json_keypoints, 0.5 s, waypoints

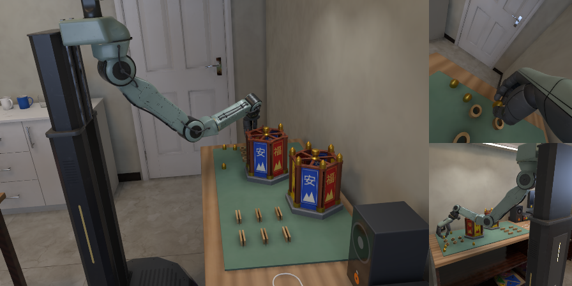R 611 432 84, 1 6 -100, 9 99 6, 12, tips 20 40 147, 31 71 149, 8 72 149, -14 50 68. Base. Camera 394 -1309 774, 2 93 -38, 100 -5 -7
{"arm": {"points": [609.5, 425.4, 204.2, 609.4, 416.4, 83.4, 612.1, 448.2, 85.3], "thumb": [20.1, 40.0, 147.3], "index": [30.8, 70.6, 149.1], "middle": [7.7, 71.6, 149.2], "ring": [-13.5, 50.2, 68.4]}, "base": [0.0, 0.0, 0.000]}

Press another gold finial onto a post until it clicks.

{"arm": {"points": [621.4, 357.2, 303.0, 620.5, 353.6, 182.7, 627.7, 372.8, 183.8], "thumb": [22.1, 66.5, 136.8], "index": [28.7, 57.5, 144.2], "middle": [6.9, 57.6, 142.2], "ring": [-13.5, 51.3, 67.7]}, "base": [0.0, 0.0, 0.001]}
